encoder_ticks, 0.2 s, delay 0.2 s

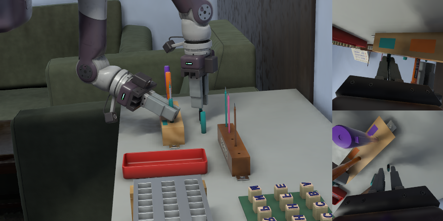R joints -20 74 20 51 0 35 62, 527 -24 60, 0 0 -100, 67 74 0, 20. L joints -38 68 52 66 0 -71 0, 437 -104 68, 71 -55 -43, 61 79 0, 9. Torso joints 824. Base. Camera 165 -1286 466, 20 93 -31, 97 -23 -6
1825,2888,2279,2623,2047,2448,2750,20,1613,2824,2637,2800,2053,1241,2050,9,824,0,0,2048

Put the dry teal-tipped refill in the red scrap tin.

1839,2675,2348,2797,2046,2421,2561,20,1613,2824,2637,2800,2053,1242,2050,0,824,0,0,2048
